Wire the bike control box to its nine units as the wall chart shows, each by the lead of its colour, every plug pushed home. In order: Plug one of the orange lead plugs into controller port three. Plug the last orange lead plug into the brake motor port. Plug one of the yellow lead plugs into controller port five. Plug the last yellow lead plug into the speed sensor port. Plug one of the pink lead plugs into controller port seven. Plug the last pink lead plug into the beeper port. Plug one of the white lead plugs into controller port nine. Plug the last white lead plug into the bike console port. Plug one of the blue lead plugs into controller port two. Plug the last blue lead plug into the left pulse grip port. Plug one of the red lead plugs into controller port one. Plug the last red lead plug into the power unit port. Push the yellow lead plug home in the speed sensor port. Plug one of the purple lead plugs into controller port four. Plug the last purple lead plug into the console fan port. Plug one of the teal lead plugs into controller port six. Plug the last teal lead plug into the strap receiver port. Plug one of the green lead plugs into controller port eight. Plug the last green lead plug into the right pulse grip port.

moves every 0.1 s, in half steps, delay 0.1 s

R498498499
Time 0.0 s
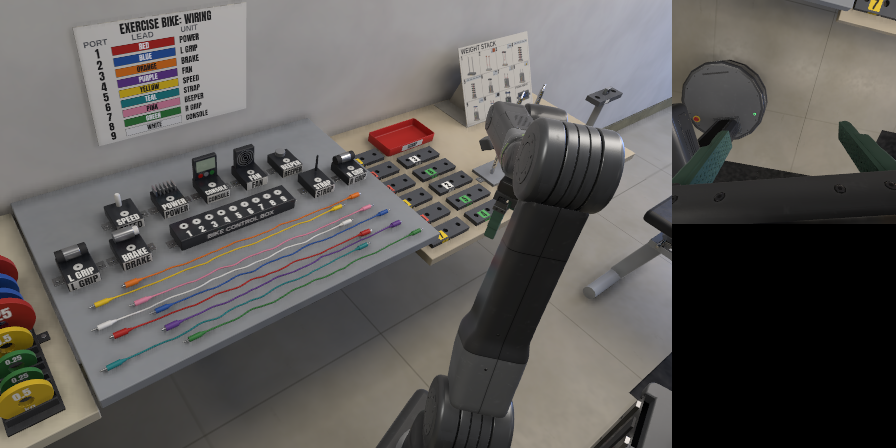C543 R615685459500600500559500581110e585591379

B504500495
B515499481
B528498463
R493502502 B539497449
B545496441
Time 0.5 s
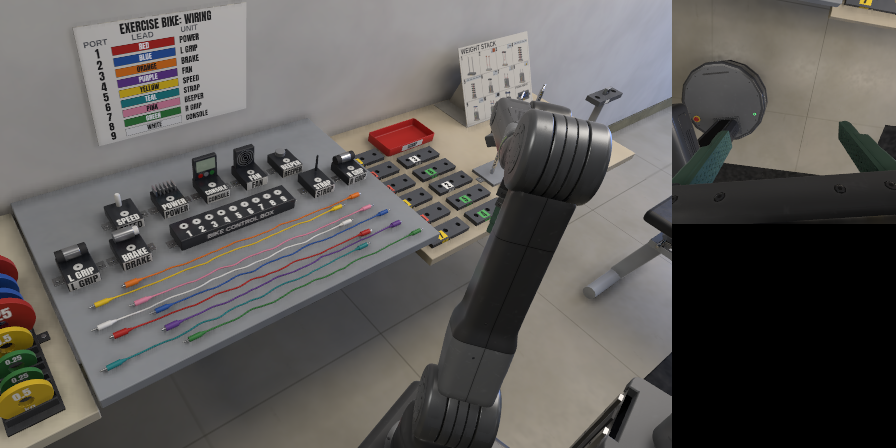C543 R619685463500600500567500574110e580591387

B546495439
B543495444
B535497454
B523498469
B509499487
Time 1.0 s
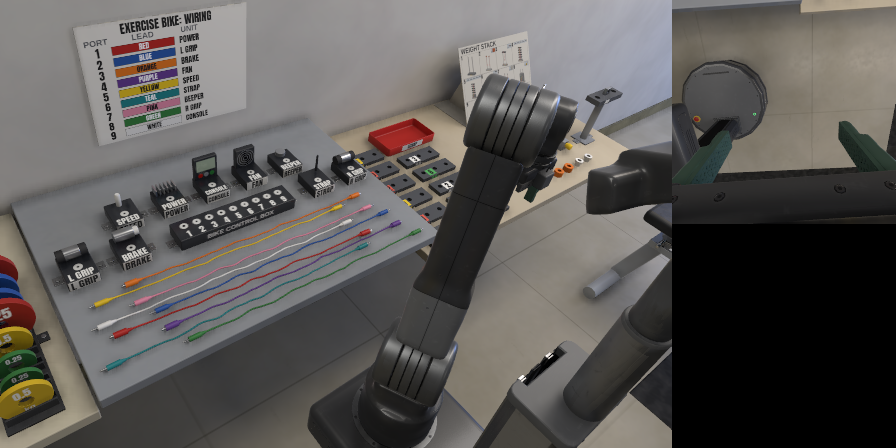C543 R625685471500600500579500561110e574591401

hold
hold
hold
hold
hold
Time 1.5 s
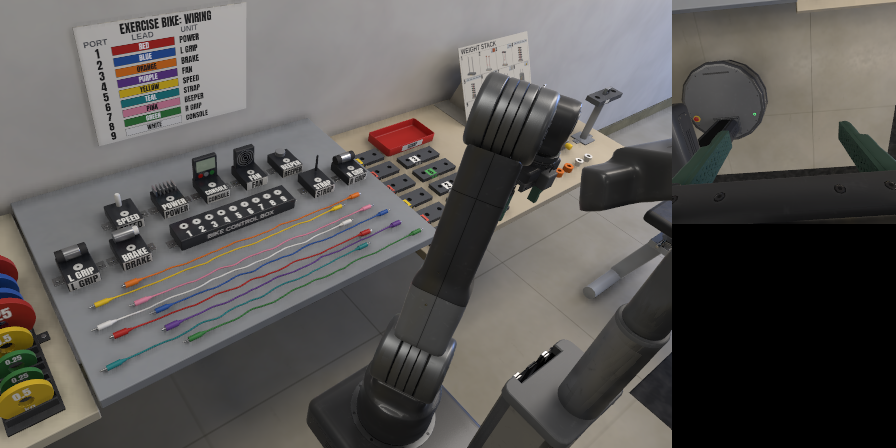C543 R626685471500600500580500560110e574591403

hold
R484498498498504499500
R463498496496508500494
R436496493493512501500
R411494490488518502487
R388492489484522502500
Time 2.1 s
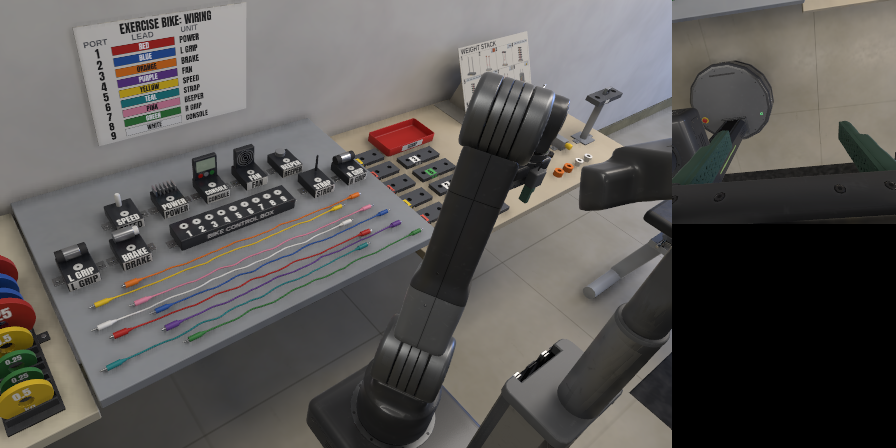C543 R618685470499600497583502555106e571591401

R375494488483526504494
R371494488483528504500
R371492488483526504493
R371492488483526504500
R369492488481528505494
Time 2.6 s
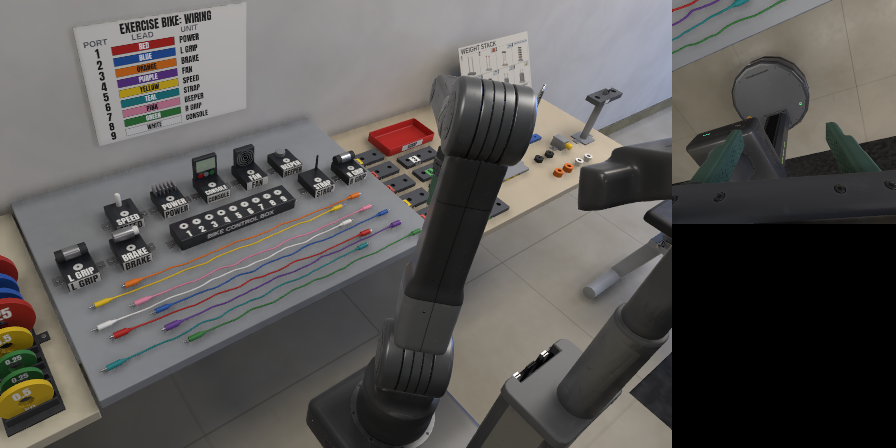C543 R585683467495598482594511533084e563589396

R369492488481528505500
R368492489483528506494
R369492488483528506500
R368492489483528506493
R368492489483526506500
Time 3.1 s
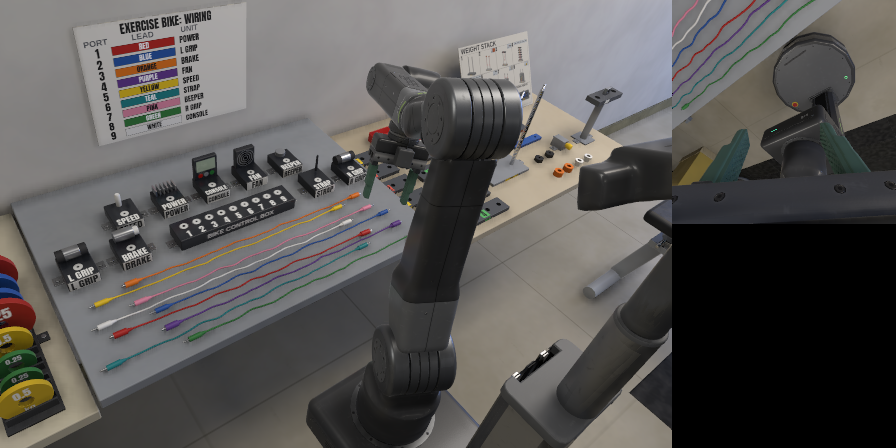C543 R549681464486594468599516504072e558590397

R368492489483526506494
R368492489483528504500
R370490490483528504494
R367490491483528506500
R367490491483528506494
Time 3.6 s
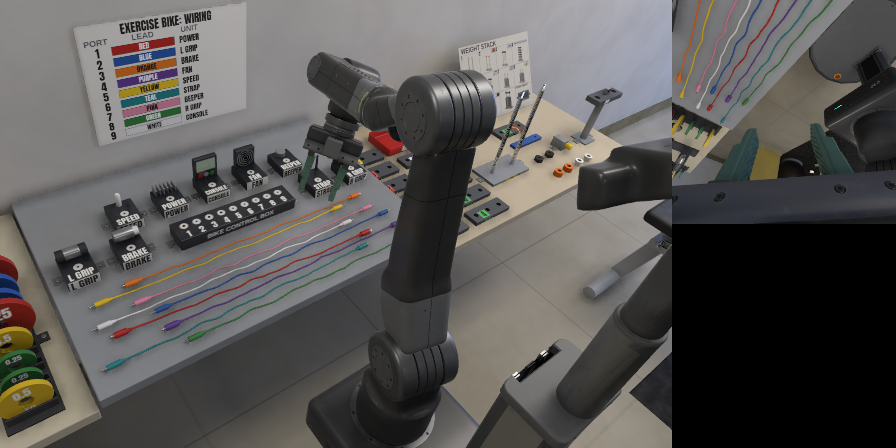C543 R509679461473586457595517474053e549592404

R369492492481528505500
R369492492483528506493
R369490492483528506500
R367490491483528506494
R369490494483530506500
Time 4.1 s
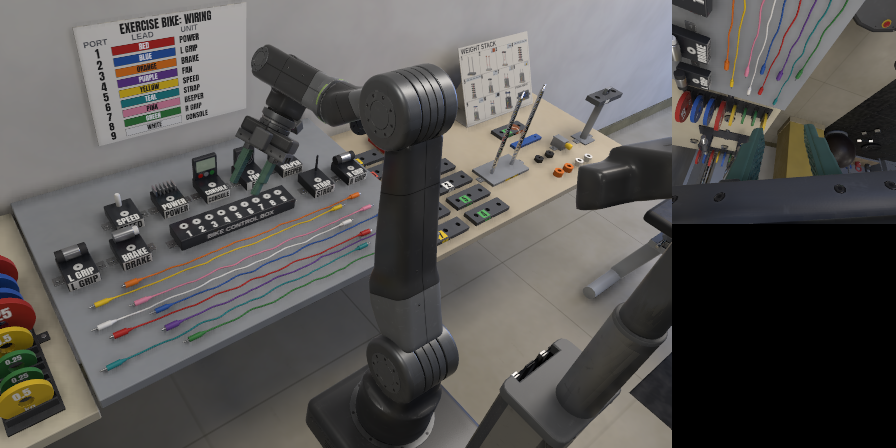C543 R477677458460578452586513450040e540594409

R369490494483530506493
R369490494483528504500
R370490495483528504496
R383490495485526505500
R400490496487522505500
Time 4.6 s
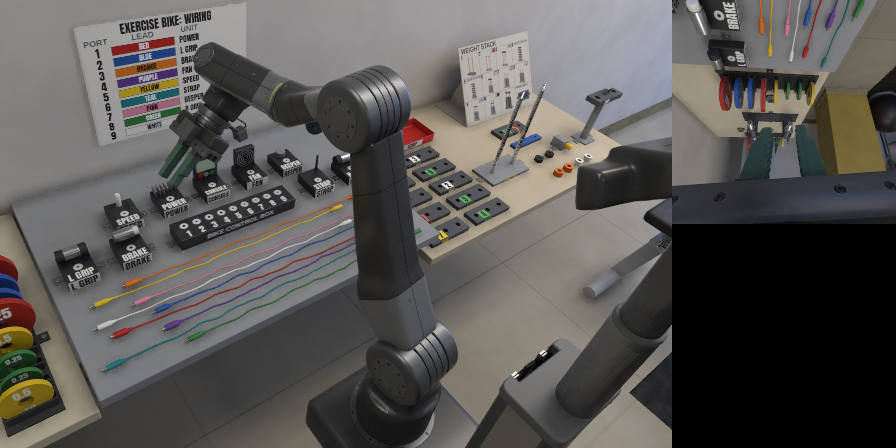C543 R440675456446569452569504428023e526600414

R430492497491516505500
R457496500494512504500
R480496501
R496496500499502502497
R502498501500500500497
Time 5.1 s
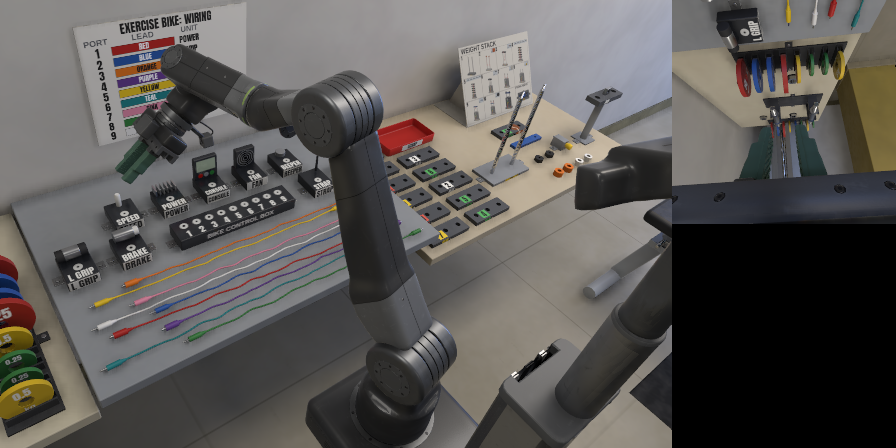C543 R423673455438564455559500419023e519604416

R502500501500500500497
hold
R503498499
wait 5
R503496497
hold
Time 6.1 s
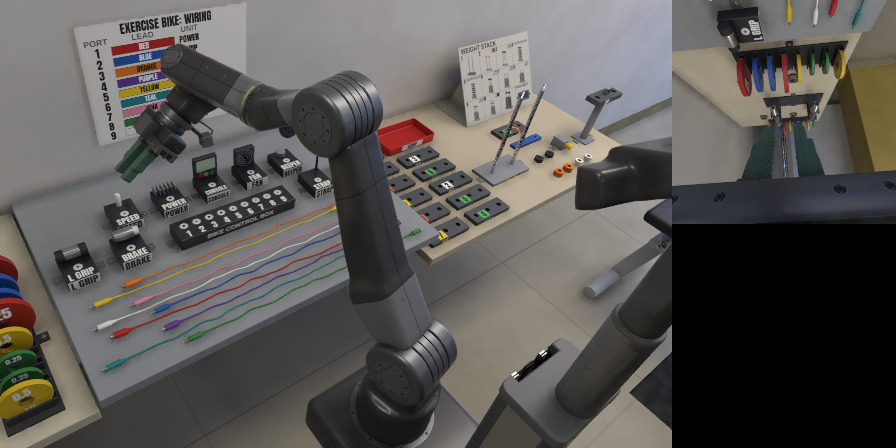C543 R423673455438564455559500419020e519604416

R503498497
hold
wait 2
R503502499
R503512499e500514500
R503522499e500526500
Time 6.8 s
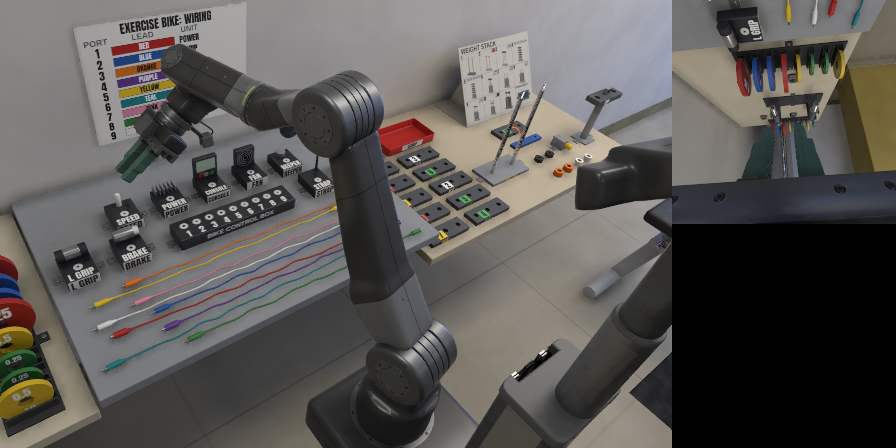C543 R423673455438564455559500419020e519604416

R503528499e500532500
R503534499e500536500
R503544499e499542502
R501550498e497544503
R501544498e497542501
